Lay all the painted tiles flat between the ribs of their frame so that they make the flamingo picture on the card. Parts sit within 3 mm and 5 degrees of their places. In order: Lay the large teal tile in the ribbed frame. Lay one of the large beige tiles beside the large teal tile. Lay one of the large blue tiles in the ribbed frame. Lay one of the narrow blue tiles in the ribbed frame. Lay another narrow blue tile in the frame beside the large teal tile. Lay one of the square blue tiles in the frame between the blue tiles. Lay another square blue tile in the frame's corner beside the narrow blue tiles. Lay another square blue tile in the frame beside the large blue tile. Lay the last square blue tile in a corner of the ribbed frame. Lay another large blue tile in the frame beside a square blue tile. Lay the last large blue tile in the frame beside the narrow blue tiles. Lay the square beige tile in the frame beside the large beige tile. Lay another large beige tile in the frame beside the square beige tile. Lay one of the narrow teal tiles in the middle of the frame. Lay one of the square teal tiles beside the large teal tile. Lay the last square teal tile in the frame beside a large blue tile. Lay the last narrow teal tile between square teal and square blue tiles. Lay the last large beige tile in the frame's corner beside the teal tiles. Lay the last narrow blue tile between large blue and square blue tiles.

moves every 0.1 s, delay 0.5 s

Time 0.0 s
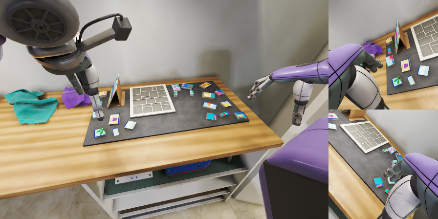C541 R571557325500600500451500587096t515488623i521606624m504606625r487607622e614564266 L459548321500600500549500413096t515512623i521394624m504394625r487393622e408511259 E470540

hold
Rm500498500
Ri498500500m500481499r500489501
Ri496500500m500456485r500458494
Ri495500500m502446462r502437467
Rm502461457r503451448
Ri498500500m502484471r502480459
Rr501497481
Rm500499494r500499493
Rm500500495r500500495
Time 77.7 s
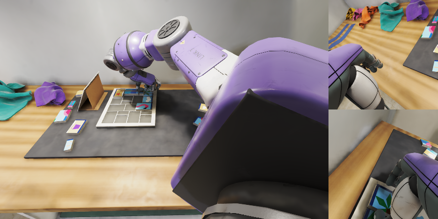C540 R482593403503597524600497499031t516515608i516578608m506544571r490541563e508524346 L424548286500600500587500450096t515512623i521394624m504394625r487393622e409531215 E439540

R500484500
R500483500
R500486501
R500490500
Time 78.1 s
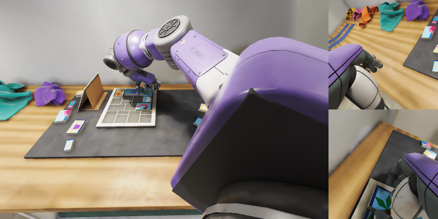C540 R482591403503597524600497499031t516515608i516578608m506543574r490540566e509523346 L424548286500600500587500450096t515512623i521394624m504394625r487393622e409531215 E439540

R500494500
hold
hold
hold
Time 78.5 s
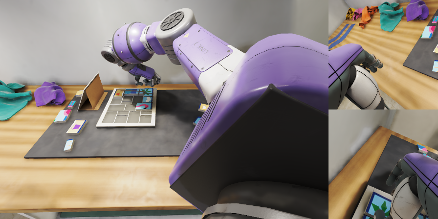C540 R482584403503597524600497499031t516515608i516578608m506544574r490540566e510520346 L424548286500600500587500450096t515512623i521394624m504394625r487393622e409531215 E439540

B501501498
B503504491
B507509482
R500500500 B512515472
B515519463
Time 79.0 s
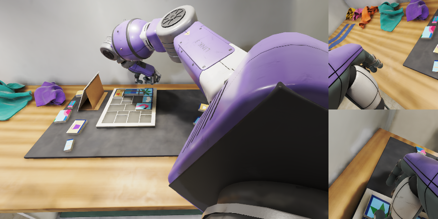C540 R482582403503597524600497499031t516515608i516578608m506544574r490540566e510519346 L424548286500600500587500450096t515512623i521394624m504394625r487393622e409531215 E439540

B518523455
B522527448
B525530441
B527532436
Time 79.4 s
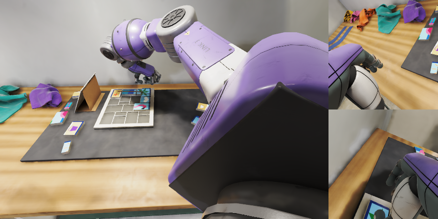C540 R482582403503597524600497499031t516515608i516578608m506544574r490540566e510519346 L424548286500600500587500450096t515512623i521394624m504394625r487393622e408531215 E439540

B528533433
B530535429
B530535428
B530535429
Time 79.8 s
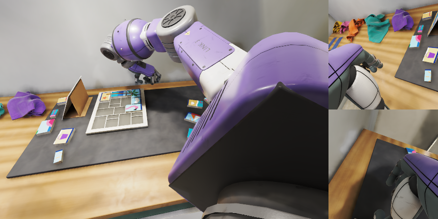C540 R482582403503597524600497499031t516515608i516578608m506544574r490540566e510519346 L424548286500600500587500450096t515512623i521394624m504394625r487393622e408531215 E439540

B530535430
B528533434
B526530438
B524528442
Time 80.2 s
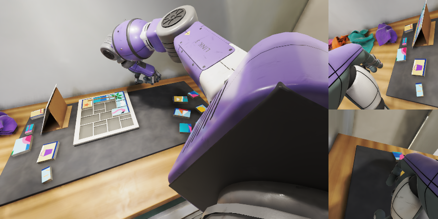C540 R482582403503597524600497499031t516515608i516578608m506544574r490540566e509519347 L424548286500600500587500450096t515512623i521394624m504394625r487393622e411531213 E439540

B521525449
B518522456
B514518465
B510514473
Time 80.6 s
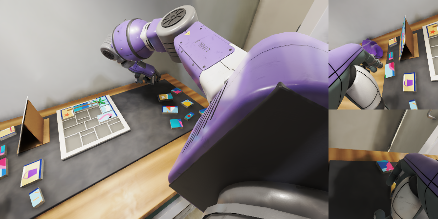C540 R482582403503597524600497499031t516515608i516578608m506544574r490540566e510519347 L424548286500600500587500450096t515512623i521394624m504394625r487393622e411531213 E439540

B507509483
B503504493
hold
hold
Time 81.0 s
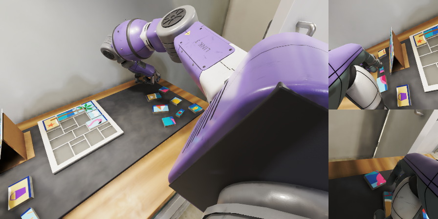C540 R482582403503597524600497499031t516515608i516578608m506544574r490540566e510519346 L424548286500600500587500450096t515512623i521394624m504394625r487393622e410531214 E439540

hold
hold
hold
hold
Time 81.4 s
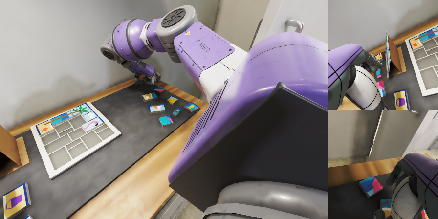C540 R482582403503597524600497499031t516515608i516578608m506544574r490540566e511519346 L424548286500600500587500450096t515512623i521394624m504394625r487393622e409531215 E439540

E502500
E517500
E545500
E578500
E599500
E603500
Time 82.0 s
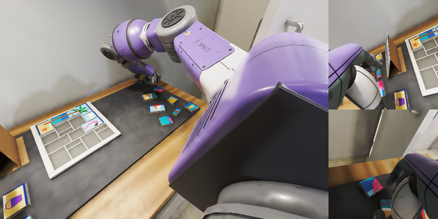C540 R482582403503597524600497499031t516515608i516578608m506544574r490540566e510519346 L424548286500600500587500450096t515512623i521394624m504394625r487393622e409531215 E439540

E584500
E552500
hold
hold
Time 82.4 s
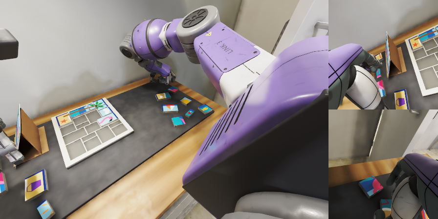C540 R507582404507597524599497484031t516515608i516578608m506544574r490540566e527519343 L432548297500600500578500438096t515512623i521394624m504394625r487393622e407531229 E448540

hold
hold
hold
hold
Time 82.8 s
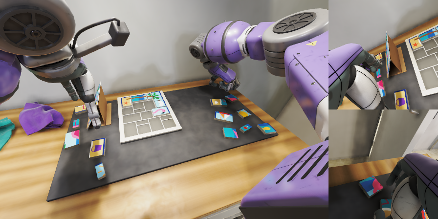C540 R570582389515597520586497448031t516515608i516578608m506544574r490540566e566519325 L461548317500600500549500413096t515512623i521394624m504394625r487393622e412531263 E470540

R502501500500496500500
R505502500499491500500
R510504499498483501500
R513506499498475501500
R516507499498469501500
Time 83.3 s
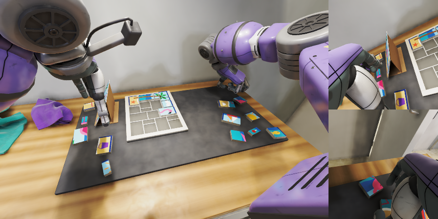C540 R575582387516597519584497446031t516515608i516578608m506544574r490540566e568519323 L463548318500600500547500412096t515512623i521394624m504394625r487393622e413531266 E472540

R518508500497465501500
R519509499497463501500
R518509499497465500500
R515509499497471499500
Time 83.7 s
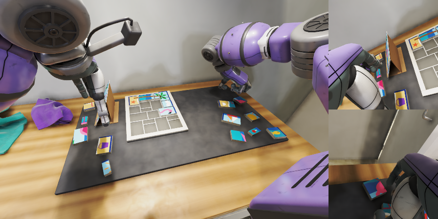C540 R578584386511597520593497463031t516515608i516578608m506544574r490540566e574518321 L463548318500600500547500412096t515512623i521394624m504394625r487393622e413531266 E472540

R511509500498478499500
R507509500499486500500
R504508500500493500500
R502508500500497500500
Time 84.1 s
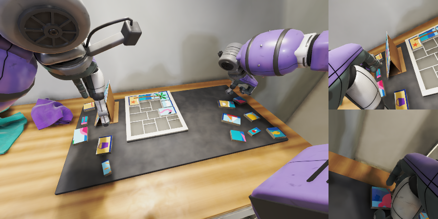C540 R585587386500598519599497514031t516515608i516578608m506544574r490540566e591517312 L463548318500600500547500412096t515512623i521394624m504394625r487393622e413531266 E472540

R500508500
R500505500
hold
hold
